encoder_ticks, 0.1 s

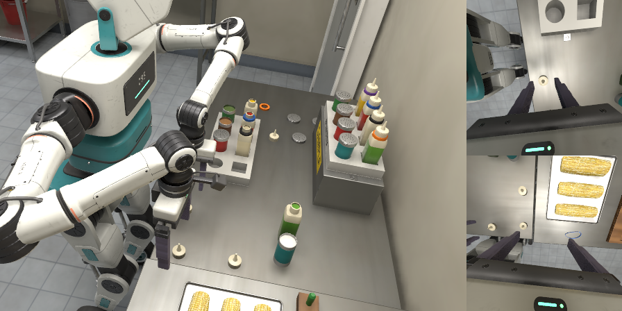R joints 108 76 -89 119 -77 103 -135, 360 -345 1057, 0 0 -100, 0 -100 0, 128. L joints 108 -2 -107 103 -76 71 17, 314 -67 944, 0 2 -100, 99 11 0, 54. Torso joints 389. Base. Camera 526 -849 1780, -9 75 -66, 97 21 11
3274,2910,1032,3406,1169,3224,514,128,3273,2022,835,3222,1188,2857,2236,54,389,0,0,2048

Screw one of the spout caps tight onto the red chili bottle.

3273,2911,1031,3407,1169,3223,514,128,3242,1986,803,3202,1152,2813,2306,54,390,0,0,2048
